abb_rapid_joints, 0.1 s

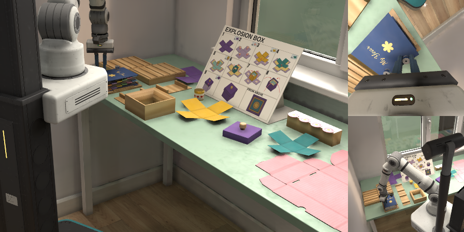R joints -22 48 110 0 22 -10, 521 188 46, 0 0 -100, -53 85 0, 19. Torso joints 575. Base. Camera -1118 -1030 713, 81 43 -40, 47 -88 3
MoveAbsJ [-22.1,47.7,109.9,0.0,22.2,-9.7], vmax, fine, tool0;
g_MoveTo 18.7;
Set_torso [575.5];
Set_base [0.0,0.0,0.0];

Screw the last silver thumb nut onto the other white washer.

MoveAbsJ [-22.1,47.6,110.2,1.1,21.8,-0.7], vmax, fine, tool0;
g_MoveTo 0.4;
Set_base [-0.1,0.0,0.0];
